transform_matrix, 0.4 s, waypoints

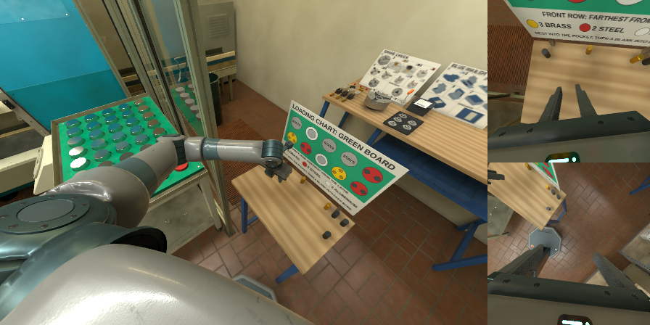R 333 -361 484, 0 0 -100, 0 -100 0, 128. L 599 85 116, 35 -9 -93, -26 -97 0, 34. Base. Head 25 50. Camera 125 31 763, 58 27 -77, 42 -91 0
right matrix: 1.000 0.000 0.001 0.333 0.000 -1.000 0.002 -0.361 0.001 -0.002 -1.000 0.484; gripper: 0.128
left matrix: 0.901 -0.262 0.345 0.599 -0.246 -0.965 -0.092 0.085 0.357 -0.002 -0.934 0.116; gripper: 0.034
base: 0.000 0.000 0.000
head: 0.437 0.871

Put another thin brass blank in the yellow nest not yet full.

right matrix: 1.000 0.000 0.001 0.333 0.000 -1.000 0.003 -0.361 0.001 -0.003 -1.000 0.484
left matrix: 0.816 -0.474 0.331 0.682 -0.440 -0.880 -0.177 -0.025 0.376 -0.001 -0.927 0.101
